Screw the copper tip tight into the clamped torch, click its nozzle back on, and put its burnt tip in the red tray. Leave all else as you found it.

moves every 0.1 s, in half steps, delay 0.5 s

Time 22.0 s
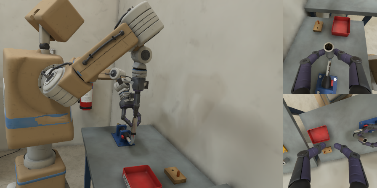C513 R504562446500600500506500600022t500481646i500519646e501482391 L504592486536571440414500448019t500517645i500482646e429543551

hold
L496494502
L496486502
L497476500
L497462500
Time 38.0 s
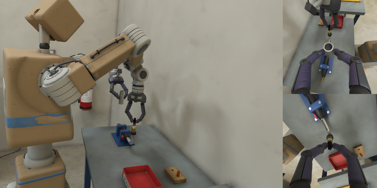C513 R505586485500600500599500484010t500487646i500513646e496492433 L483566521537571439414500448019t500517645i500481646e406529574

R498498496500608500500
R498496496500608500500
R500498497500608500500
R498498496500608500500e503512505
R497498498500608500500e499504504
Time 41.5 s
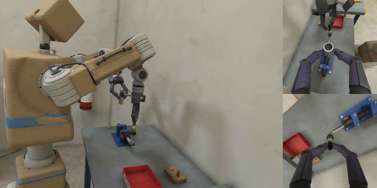C513 R505586485500600500513500599006t500489645i500512646e501498432 L483566521537571439414500448019t500517645i500482646e406530574

R498496496500392500500
R498496496500394500500e498500503
R498496496500394500500
R498496496500396500500e502504501
R497496495500394500500e504506501
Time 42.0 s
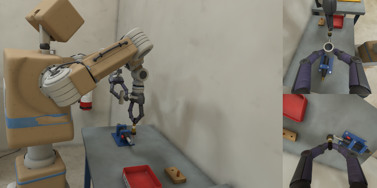C513 R505586485500600500424500565006t500489645i500511646e497494433 L483566521537571439414500448019t500517645i500482646e406530574

R498496496500392500500e503506502
R498496496500392500500
R498496496500394500500e500502503
R499496494500394500500e504508501
R499496494500394500500
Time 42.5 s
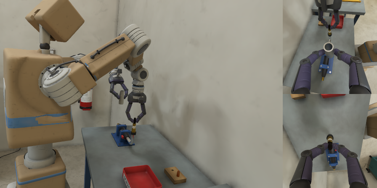C513 R505586485500600500404500471006t500489645i500511645e496492433 L483566521537571439414500448019t500517645i500482646e406530574

R499496494500394500500e500502503
R499496494500394500500e506508502
R499496494500396500500
R499496494500396500500e500504503
R499496494500394500500
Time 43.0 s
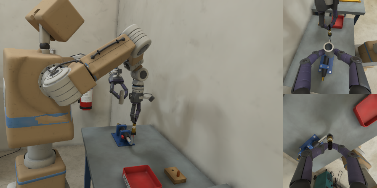C513 R505586485500600500474500404006t500489645i500511645e496492433 L483566521537571439414500448019t500517645i500482646e406530574

R501496496500396500500e500502503
R501496496500400500500
R500496497500438500500
hold
hold
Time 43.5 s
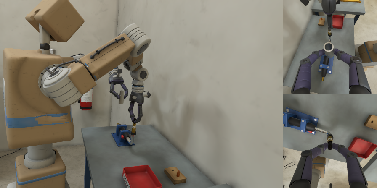C513 R505586485500600500567500426006t500489645i500511646e496492433 L483566521537571439414500448019t500517645i500482646e406530574

hold
R500496497502496501500t500510496i500485494
R500496497502494501500t500501500i500499500
R500496497500498500500t500498500i500502500
R498498496500508500500t500496500i500504500
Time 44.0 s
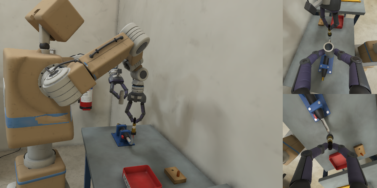C513 R505586485500600500599500484006t500489645i500511646e495491433 L483566521537571439414500448019t500517645i500482646e406530574

R498498496500520500500t500497499
R498498496500536500500
R500498497500566500500t500498500i500502500
R500498497500594500500t500498500
R498498499500606500500t500498501
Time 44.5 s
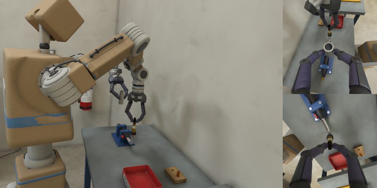C513 R505585485500600500599500485010t500487646i500513646e495490433 L483566521537571439414500448019t500517645i500482646e406530574

R497498498500608500500i500501501
R498498496498610499500
R498498496498608499500t500499500i500501500
R500498497501608498500
R498498496500608500500
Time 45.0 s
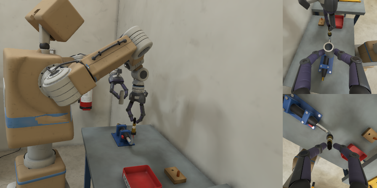C513 R505585485499600500567500426018t500483646i500517646e498494432 L483566521537571439414500448019t500517645i500482646e406530574

R498498496500610500500e501508506
R498498499500608500500
R497496498500610500500e498502506
R498498496500608500500e496500505
R498498496500608500500e496500505
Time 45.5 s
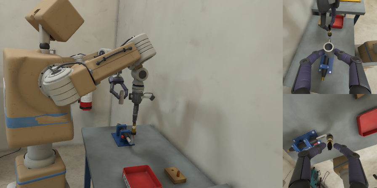C513 R505585485500600500480500402020t500481646i500518646e502499432 L483566521537571439414500448019t500517645i500482646e406530574

R498498499500608500500e498502506
R498496499500608500500e499504504
R498498496500610500500e499502504
R498498496500610500500e499502504
R500496497500610500500e499502504
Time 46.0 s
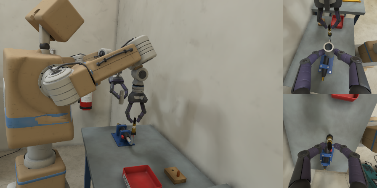C513 R505586485500600500406500466020t500481646i500518646e502500432 L483567521537571439414500448019t500517645i500482646e406530574

R500498497500608500500e498502503 L497498498
R498498499500608500500e499506504
R497498498500608500500e500504503
R498498496500610500500t500505500i500496500e500504503 Li500555447
R498498496500610500500e499502502
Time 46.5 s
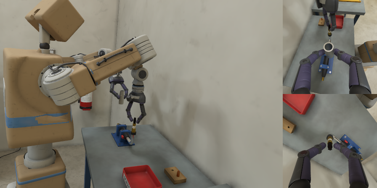C513 R505585485500600500422500562020t500481646i500518646e502499432 L483566521537571439414500448019t500517645i500482646e406529574

R500498497501604498500t500505500i500496500
R500496497501580498500t500505500i500496500
R498498496500550500500t500503500i500496500
R498498496500530500500t500500499i500495500e499502504
R498498499500514500500t500505498i500493497
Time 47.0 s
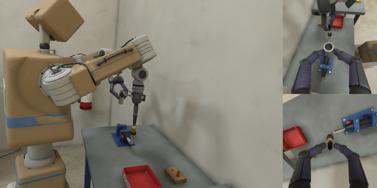C513 R505585485500600500512500599016t500484646i500516646e502500432 L483567521537571439414500448019t500517645i500482645e406530574

R497498498500502500500t500513494i500482491
R498498496500486500500t500521490i500473485
R498496496500450500500t500521489i500471483
R498496496500414500500
R498496499502398501500
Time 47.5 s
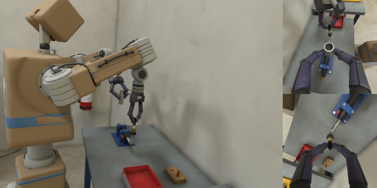C513 R505585485500600500563500578009t500487646i500512647e503501432 L483566521537571439414500448019t500517645i500482645e406530574

R498496499500394500500
R498496496500392500500
R497496498500394500500
R497496498500392500500e483482505
R497496498500392500500
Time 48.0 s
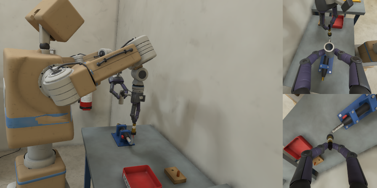C513 R505586485500600500523500597006t500489645i500512646e502500432 L483566521537571439414500448019t500517645i500482645e406530574

R497496498500392500500
R498496496500394500500
R498496496500394500500
R498496496500396500500e493496505
R498496496500394500500e500502503
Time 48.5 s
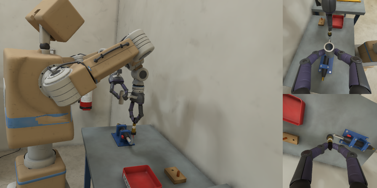C513 R505585485500600500430500572006t500489645i500511646e499495432 L483567521537571439414500448019t500517645i500482645e406530574

R498496496500396500500e502506504
R498496496500394500500
R498496496500394500500e500504503
R497496495500394500500
R499496494500396500500e503506502
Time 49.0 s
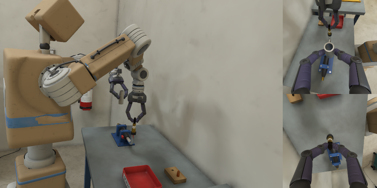C513 R505585485500600500402500480006t500489645i500511646e496492433 L483566521537571439414500448019t500517645i500482645e406530574

R499496494500394500500e506508502
R499496494500394500500
R499496494500394500500e500502503
R499496494500394500500e504508501
R499496494500394500500
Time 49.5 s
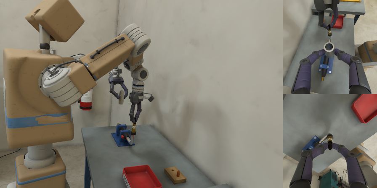C513 R505585485500600500464500407006t500489645i500511646e495491433 L483566521537571439414500448019t500517645i500482645e406530574

R499496494500394500500e500502503
R501496496500394500500e506508502
R501496496502400501500
R501496496500440500500
R500496497500480500500
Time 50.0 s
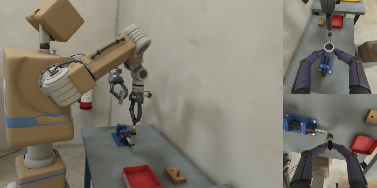C513 R505585485500600500559500419006t500489645i500511646e496492433 L483567521537571439414500448019t500517645i500482645e406530574

hold
hold
hold
hold
R500496497500496500500t500510496i500484493
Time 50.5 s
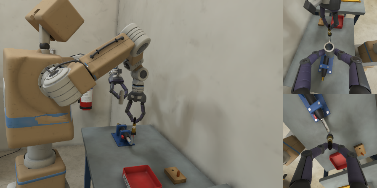C513 R505585485500600500599500483006t500489645i500511646e495491433 L483566521537571439414500448019t500517645i500482645e406530574

R500496497500494500500t500499500i500499500
R500496497501498498500t500498500i500502500
R498498496501506498500t500497500i500504500
R498498496500520500500t500497499i500504499
R500498497500538500500i500503500
R500498497500566500500t500497500
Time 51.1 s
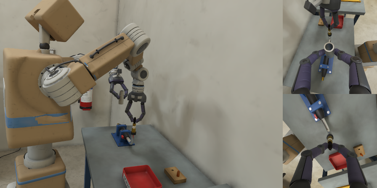C513 R505585485500600500599500485007t500489646i500512646e495491433 L483566521537571439414500448019t500517645i500482645e406530574

R498498496500594500500i500502501
R498498496500608500500
R497498498500610500500
R497498498500606500500t500499500
R498498496500608500500
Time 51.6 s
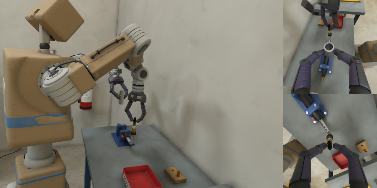C513 R505585485500600500594500465016t500484645i500516646e496491433 L483566521537571439414500448019t500517645i500482645e406530574

R500498497500610500500
R500498497500610500500e506516505
R497498498500608500500
R497498498500610500500e498502506
R498498496500608500500
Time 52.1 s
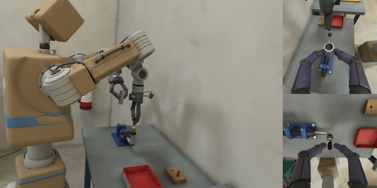C513 R505585485500600500522500402019t500482646i500517647e500496432 L483566521537571439414500448019t500517645i500482645e406530574

R500496497500610500500e496500505
R500498497500608500500e493496505
R498498496500610500500
R497498498500610500500e498502506
R500498497500608500500e495500506
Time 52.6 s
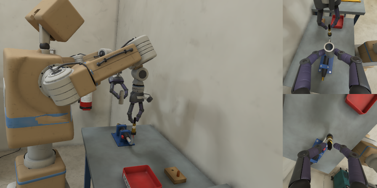C513 R505585485500600500427500431019t500482646i500518647e502500432 L483566521537571439414500448019t500517645i500482645e406530574

R500498497500610500500e496500505
R498498496500608500500
R498496496500610500500e501504506
R500498497500608500500e498498503
R497498498500610500500e498502503
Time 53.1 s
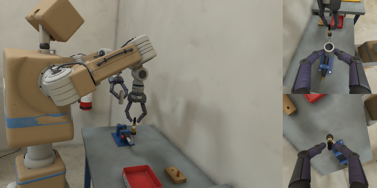C513 R505585485500600500404500526019t500482646i500518647e502499432 L483566521537571439414500448019t500517645i500482645e406530574

R497498498500610500500t500504501i500495500e498502503
R500498497500608500500e500502500 Lt500460474i500555449
R500496497500604500500t500505500i500495500e500502503
R498498496500580500500t500506500
R498498496501550498500t500506500i500500499
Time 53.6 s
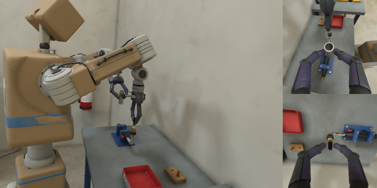C513 R505585485500600500472500596019t500482646i500518647e502499432 L483566521537571439414500449019t500517645i500482645e406529574

R500498497501528498500t500504498i500493497
R498498499500514500500t500510494i500481491
R498498499500502500500t500518490i500471485
R497498498500486500500t500520489i500470483
R498496496500450500500i500471484e492488501
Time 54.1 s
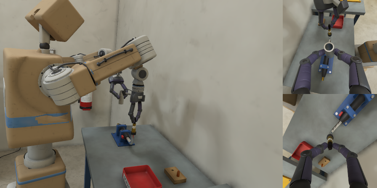C513 R505585485500600500558500581010t500488647i500514647e503500432 L483566521537571439414500448019t500517645i500482645e406530574

R498496496500414500500
R498496496500398500500
R498494496500394500500
R498494496500394500500
R498494496500394500500
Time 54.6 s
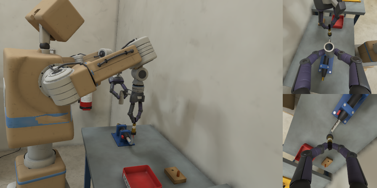C513 R505585485500600500555500583006t500489645i500511646e503501432 L483567521537571439414500449019t500517645i500482645e406530574

R498494496500394500500
R498494496500392500500e481480505
R498494496500394500500
R498494496500394500500
R498494496500392500500e493498505
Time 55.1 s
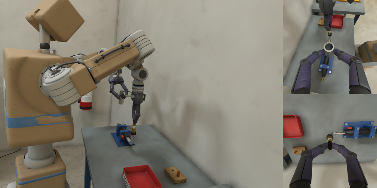C513 R505585485500600500464500593006t500489645i500511646e500496432 L483566521537571439414500448019t500517645i500482645e406530574

R498494496500394500500e502506504
R498492496500396500500
R498492496500396500500e500502503
R499492494501392498500e504506501
R499492494501396498500e499502502
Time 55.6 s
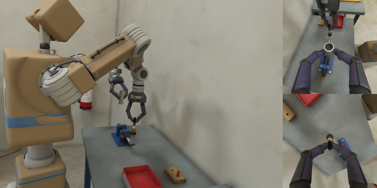C513 R505585485500600500402500519006t500489645i500511646e496491432 L483566521537571439414500448019t500517645i500482645e406530574

R499492494500396500500e498500503
R498492496500394500500e496500505
R500492497500394500500e498500503
R500492497500394500500e500502503
R500492497500394500500e499500502
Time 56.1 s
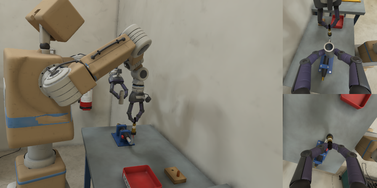C513 R505585485500600500430500428006t500488645i500511646e496492432 L483567521537571439414500448019t500517645i500482645e406530574

R500492497503394500500e499500502
R500490497503392500500e500502500
R498494496500394500500e500502503
R498498496500394500500e498502506
R500498497500400500500
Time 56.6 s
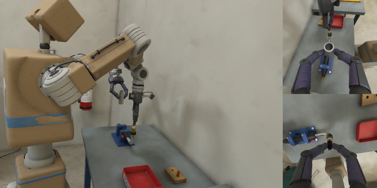C513 R505585485500600499532499405006t500488645i500511646e496491433 L483566521537571439414500449019t500517645i500482645e406530574

R500498497500440500500
R498498496500478500500
hold
hold
R500486497
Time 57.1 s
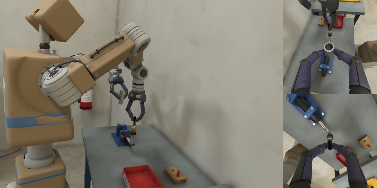C513 R505584485500600500594500466006t500488645i500511646e495490432 L483567521537571439414500449019t500517645i500482645e406530574

R499474494
R501468480504504498500
R505472461507508495500
R512498436512514492500
R515526417515516491500e558516411
